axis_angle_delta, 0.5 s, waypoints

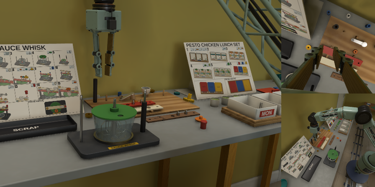R 163 -904 1030, -1 3 -100, -97 -26 0, 34. Base. Camera 651 259 1303, -48 -83 -28, -87 48 6

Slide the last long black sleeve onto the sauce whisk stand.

position: 0.5 -8.1 -1.6; rotation: -0.97 -0.23 0.00 1.8
base: 0.0 0.0 0.0
